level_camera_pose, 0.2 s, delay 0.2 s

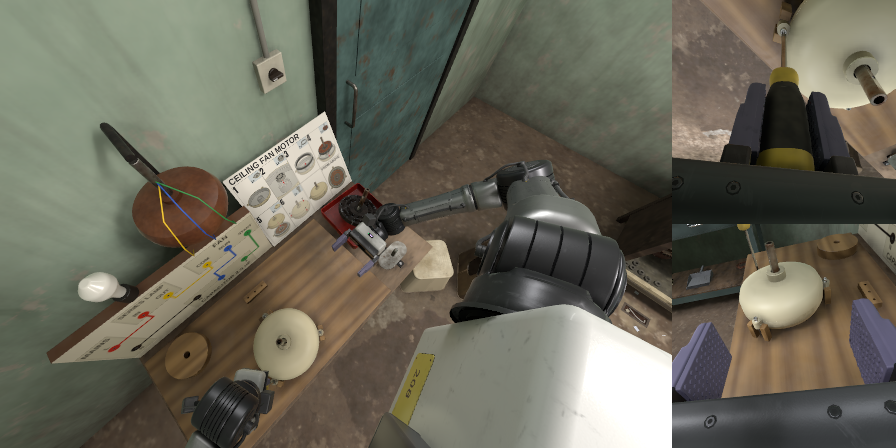R 35 672 216, -73 9 -68, -68 0 73, 92. L -171 651 -93, 0 100 0, 12 -1 99, 29. Base. Camera 1674, 0 90 44, 100 0 0
R509668304427509432432500573092 L457663227500600500512499599029 B500500500

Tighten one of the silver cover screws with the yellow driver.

L457665227500600500507500600000
